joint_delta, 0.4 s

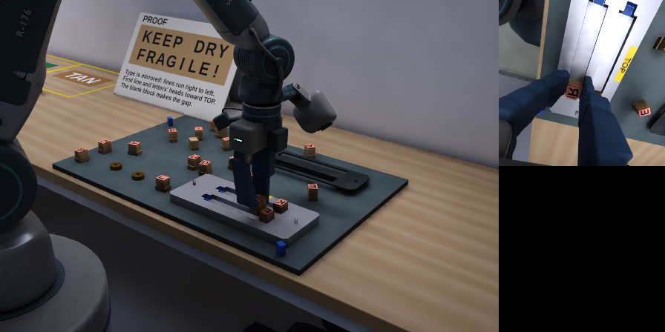R joints 20 18 123 0 40 67, 433 -148 63, -1 0 -100, 100 4 -1, 20. Torso joints 125. Base. Camera -260 -699 523, 70 58 -41, 64 -77 1

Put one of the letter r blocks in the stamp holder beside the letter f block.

R498500501500499502480 B500500500
